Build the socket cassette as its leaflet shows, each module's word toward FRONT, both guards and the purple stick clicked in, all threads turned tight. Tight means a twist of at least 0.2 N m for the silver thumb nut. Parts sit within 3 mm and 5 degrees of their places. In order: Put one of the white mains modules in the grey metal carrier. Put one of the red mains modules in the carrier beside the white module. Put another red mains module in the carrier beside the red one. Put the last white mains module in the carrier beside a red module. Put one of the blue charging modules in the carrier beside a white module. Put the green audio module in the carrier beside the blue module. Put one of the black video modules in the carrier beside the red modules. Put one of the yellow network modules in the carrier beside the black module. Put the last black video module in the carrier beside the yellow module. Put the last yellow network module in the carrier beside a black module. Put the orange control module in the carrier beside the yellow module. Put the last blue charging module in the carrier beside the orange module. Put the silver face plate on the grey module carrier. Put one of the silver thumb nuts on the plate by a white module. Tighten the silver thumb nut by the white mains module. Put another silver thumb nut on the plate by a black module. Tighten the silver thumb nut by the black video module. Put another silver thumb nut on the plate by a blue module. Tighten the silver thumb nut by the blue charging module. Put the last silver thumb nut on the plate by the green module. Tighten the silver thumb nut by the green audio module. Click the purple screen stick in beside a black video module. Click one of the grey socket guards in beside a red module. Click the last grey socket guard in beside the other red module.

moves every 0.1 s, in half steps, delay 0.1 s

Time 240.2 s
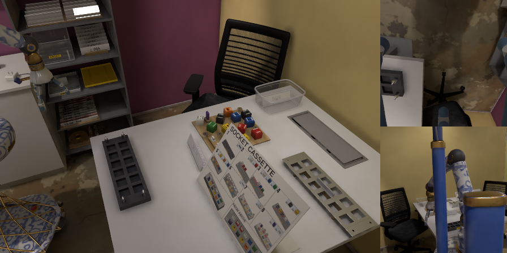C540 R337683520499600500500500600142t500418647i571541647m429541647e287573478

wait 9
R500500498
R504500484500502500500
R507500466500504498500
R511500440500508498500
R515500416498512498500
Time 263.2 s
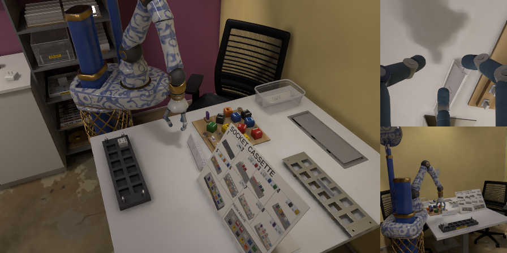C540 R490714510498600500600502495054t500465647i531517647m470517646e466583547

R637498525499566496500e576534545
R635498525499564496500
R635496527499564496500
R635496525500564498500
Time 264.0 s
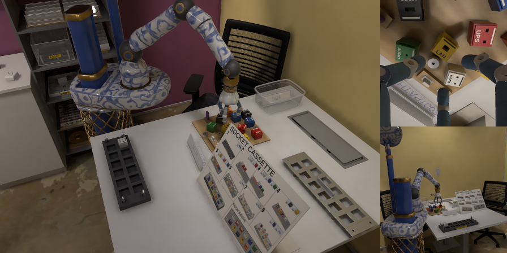C540 R547713521499600500555501417054t500465647i531517647m470517646e495604564

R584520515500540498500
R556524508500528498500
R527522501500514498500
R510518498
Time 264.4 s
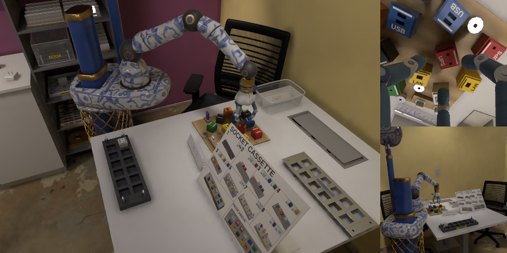C540 R560718524499600500536501407054t500465647i531517647m470517646e502616565

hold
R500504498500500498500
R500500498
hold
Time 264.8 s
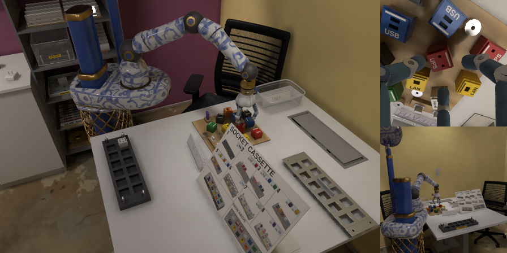C540 R560719524500600500535500407054t500465647i531517647m470517646e502616565

hold
R496502503500496500500
R491504506500492500500
R486508511500486500500
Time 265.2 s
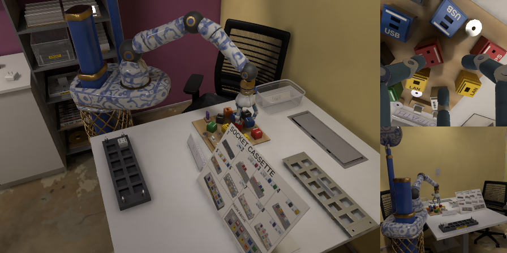C540 R560720524500600500538500408054t500465647i531517647m470517646e502616565

R484512513498482500500
R482520514498480500500
R484524511500482500500
R489528506500488500500
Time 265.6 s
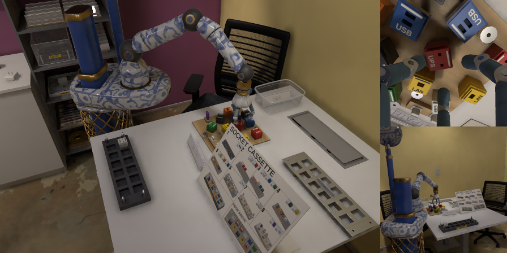C540 R556724527500600500550500414054t500465647i531517647m470517646e501614566

R494532503
R498530502
R500526500
R500518500
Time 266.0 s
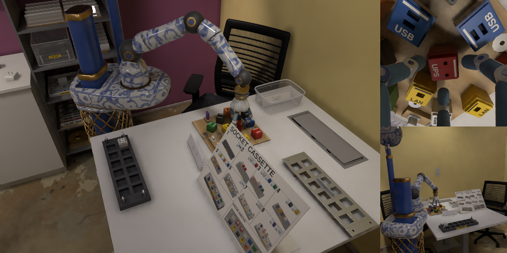C540 R555730528500600499552500415054t500465647i531517647m470517646e503617565

R500512500
R500506500
hold
R501500504500508500500
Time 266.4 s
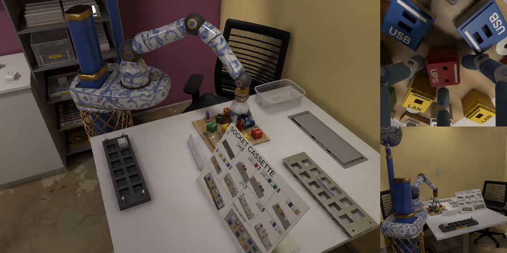C540 R555732528500600499552500415054t500465647i531517647m470517646e503618565

R501498508500514500500
R500500512500518500500
R500500510500518498500
R501500506500512500500
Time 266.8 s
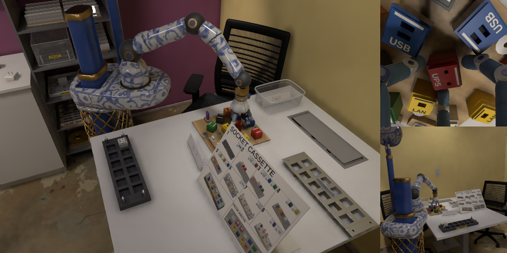C540 R556732530500600499542499409054t500465647i531517647m470517646e503618567

hold
hold
hold
Rt500506500i495498500m504498500
hold
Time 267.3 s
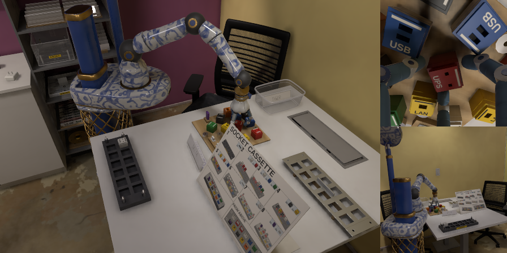C540 R556732530500600499540499408053t500466647i530517647m470517646e503618567

Rt500506500i495498500m504498500
Rt500506500i495497500m504498500
Rt500502499i498498499m501499500
Rt500506498i492495497m507496498
Rt500510496i487492494m513492495
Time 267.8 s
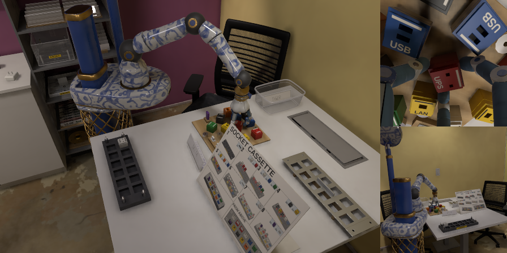C540 R556732530500600499540499408045t500470647i526516647m473516647e503618567

Rt500513495i484490493m516491493
R500494500e499498506
R500486500m514492494e496492509
R498472500e493484505
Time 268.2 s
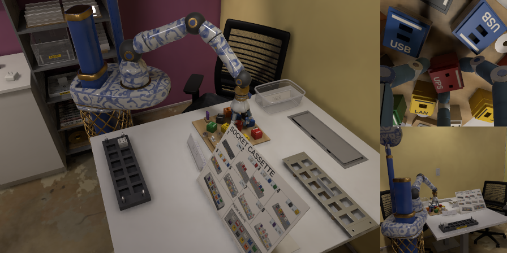C540 R556730530500600499540499408042t500471646i525515646m475515646e503618568

R496456499e487472505
R487442494500496500500e478458504
R471432489500494500500e470446504
R447432479500490500500e461436497
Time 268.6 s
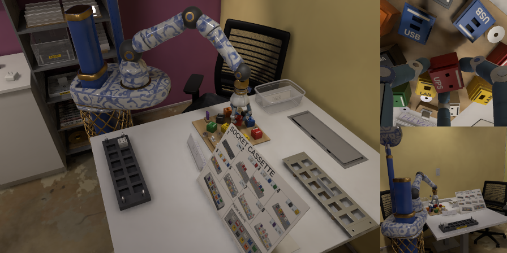C540 R553719529500600499542499409042t500471646i525515646m475515646e499609569

R421442470500484500500e451430489
R399456462500482502500e444430482
R384468457500480502500e440436475
R373478453500480502500e439440469
